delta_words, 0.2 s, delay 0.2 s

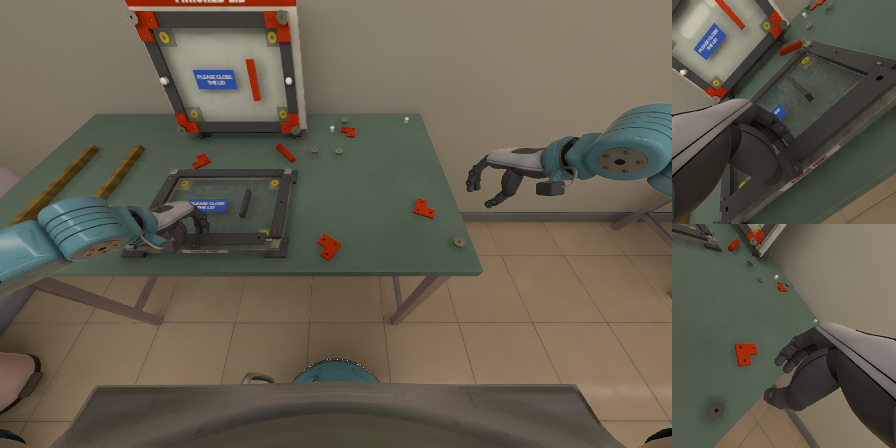R 319 362 333, 0 100 1, -31 -1 95, 34, tips 15 22 125, 24 71 125, 6 71 125. L -323 449 277, 1 100 1, -1 1 -100, 25, tips 15 -26 124, 24 -66 125, 6 -66 125. Base. Head 0 55. Camera 500, 0 82 57, 100 0 0

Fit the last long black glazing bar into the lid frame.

R right 0t500500500i500500500m500500500 L left 1 down 8 tipnear 1 tipleft 1 close 15t501487497i499507498m500507498 B500500500 E501500
